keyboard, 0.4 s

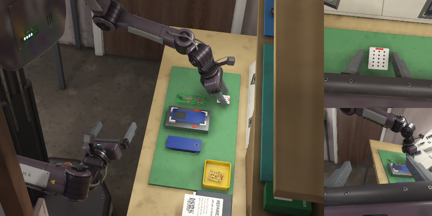R -110 1194 1010, 32 7 94, 90 -32 -28, 110. L 264 1338 1286, 49 87 -8, -15 0 -99, 55. Base. Camera 1369, 2 74 67, 100 -3 0

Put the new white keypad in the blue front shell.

L> x22
